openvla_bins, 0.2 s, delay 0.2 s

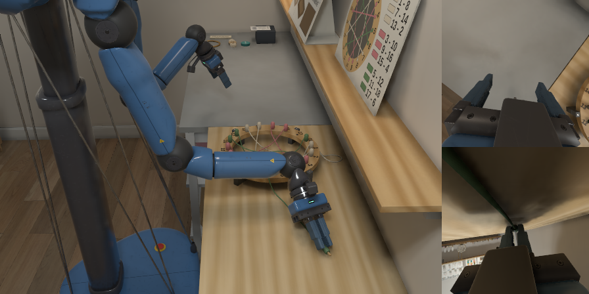R 264 249 1097, 32 90 -31, 92 -22 31, 13. L 1 -272 1704, 42 61 67, 47 48 -74, 94. Base. Camera 1578, -2 -85 -53

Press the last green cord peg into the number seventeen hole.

123 104 120 143 148 105 0 128 128 128 128 128 128 255 128 128 128
